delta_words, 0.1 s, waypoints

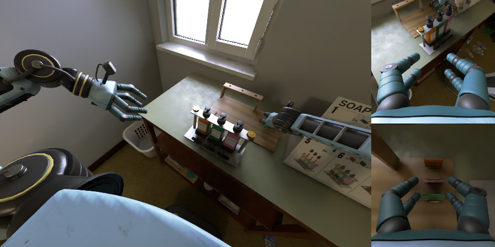R 439 484 405, 41 73 55, 80 0 -60, 54, tips 18 -35 131, 19 35 131, -19 35 131, -19 -35 131. L -148 281 304, 75 64 16, 22 -1 -98, 49, tips 18 33 131, 19 -32 131, -19 -33 131, -19 33 131. Base. Camera 533, 0 77 64, 100 0 0

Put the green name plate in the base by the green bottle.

R right 1 up 1 tipaway 0 close 8t500505500i500495500m500495500r500505500 L right 0 cw 1 open 1t500500499i500499499m500499500r500500500 B500499500
